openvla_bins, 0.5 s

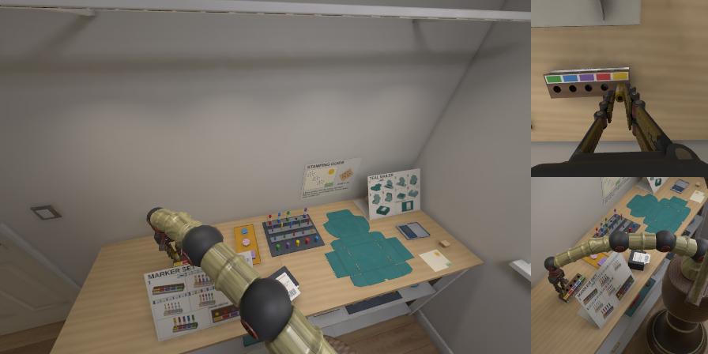R -467 393 996, -1 80 60, -96 16 -22, 19. Base. Camera 1015, 1 -80 -60

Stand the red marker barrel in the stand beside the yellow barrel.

128 128 128 128 128 128 55 128 128 128
